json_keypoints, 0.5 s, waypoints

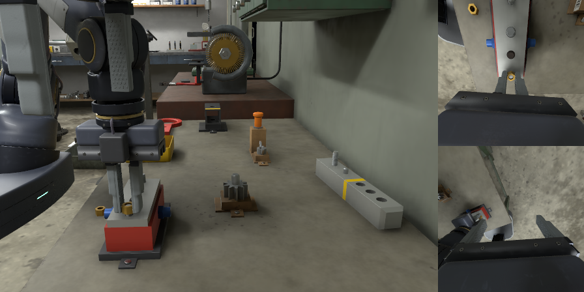R 530 -252 273, 0 0 -100, 0 -100 0, 110. L 466 -90 82, 0 0 -100, 98 21 0, 16. Camera 722 -527 313, -25 93 -28, 97 26 -1
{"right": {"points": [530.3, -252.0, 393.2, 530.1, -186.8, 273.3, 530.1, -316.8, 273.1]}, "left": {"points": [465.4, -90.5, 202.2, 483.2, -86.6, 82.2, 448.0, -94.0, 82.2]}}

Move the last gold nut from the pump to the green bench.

{"right": {"points": [530.4, -251.2, 392.9, 530.3, -186.1, 272.9, 530.2, -316.1, 272.9]}, "left": {"points": [464.7, -90.8, 201.6, 488.2, -85.9, 81.7, 441.1, -95.3, 81.6]}}
